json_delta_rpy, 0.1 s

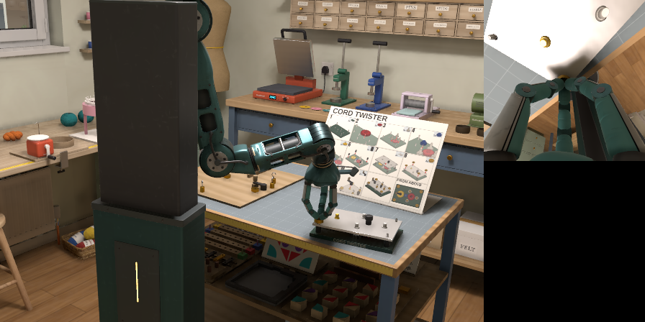R 296 -286 68, 0 0 -100, -100 -6 0, 3, tips 0 -10 152, 9 5 152, -8 5 152. Base. Camera -1104 -643 651, 88 37 -29, 40 -92 2

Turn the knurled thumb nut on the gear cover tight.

{"arm": {"position": {"x": 0.3, "y": 0.2, "z": 0.7}, "rotation": {"roll": 0.0, "pitch": -0.2, "yaw": -12.2}, "grip": 0.04}}
